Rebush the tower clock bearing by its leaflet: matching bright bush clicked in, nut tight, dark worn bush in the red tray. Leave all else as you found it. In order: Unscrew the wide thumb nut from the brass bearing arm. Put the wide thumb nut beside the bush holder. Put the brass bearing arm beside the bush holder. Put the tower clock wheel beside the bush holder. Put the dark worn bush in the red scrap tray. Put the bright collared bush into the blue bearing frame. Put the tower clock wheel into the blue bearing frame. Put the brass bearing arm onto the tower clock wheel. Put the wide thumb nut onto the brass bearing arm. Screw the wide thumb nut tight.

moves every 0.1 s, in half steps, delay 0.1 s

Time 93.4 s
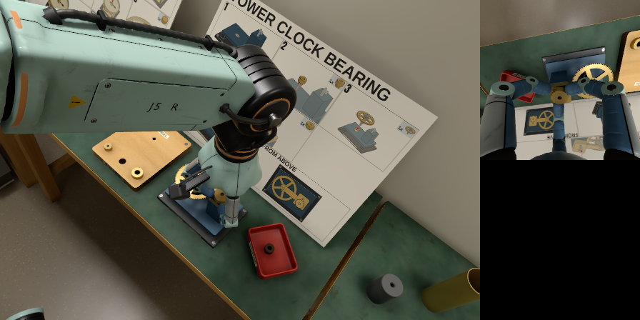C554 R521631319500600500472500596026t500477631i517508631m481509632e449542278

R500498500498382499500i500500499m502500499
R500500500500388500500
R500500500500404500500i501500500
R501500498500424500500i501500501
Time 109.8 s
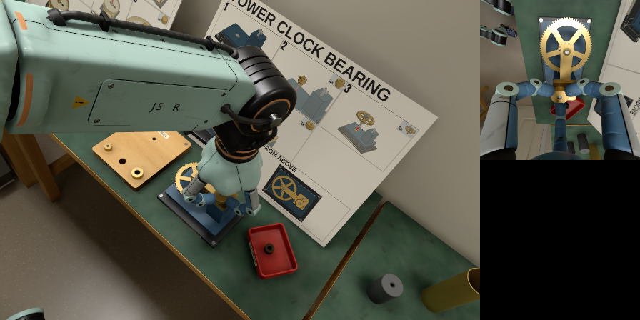C554 R522632320501600500597499526018t500482631i514508631m486510631e449543278

R497496497500576500500
R497496497500568500500
R497496497501566498500
R496496499501566498500
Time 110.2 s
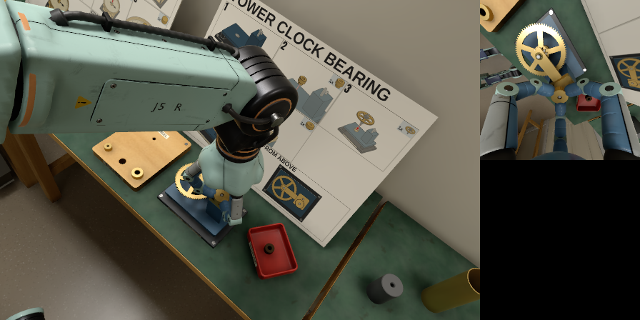C554 R522632319500600499595500468018t500482631i515508631m486509631e449543279

R496496499502566501500
R496496499502564501500
R496496499500566500500
R498496499500566500500t500518488i475489479m520482480
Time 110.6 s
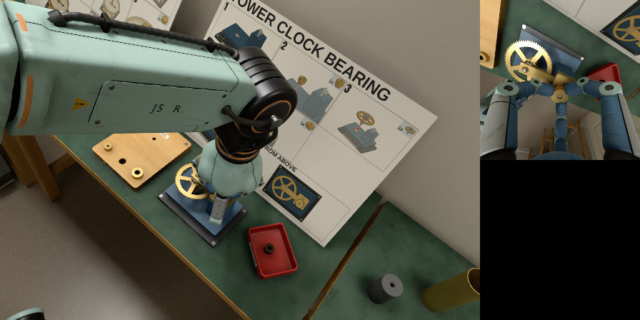C554 R522632319500600500569500428018t500482631i516507631m487510631e449543278

R498496499500564500500
R496496499500548500500i474492479m518479480
R496496499500532500500
R496496499500524500500i473496479m516477480
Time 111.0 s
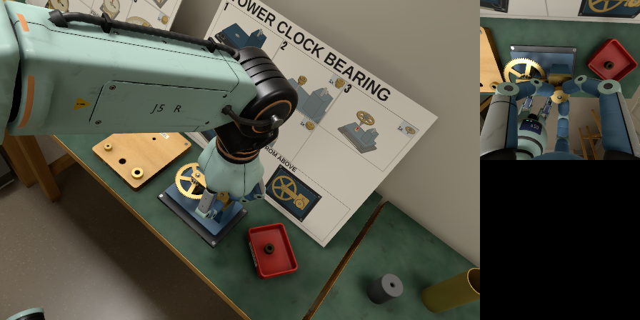C554 R522632319500600500535500406018t500482631i517502631m489513631e449543278

R496496499501522498500
R496496499501522498500t500518487i472497479m516476479
R496496499500522500500
R498500499500496500500
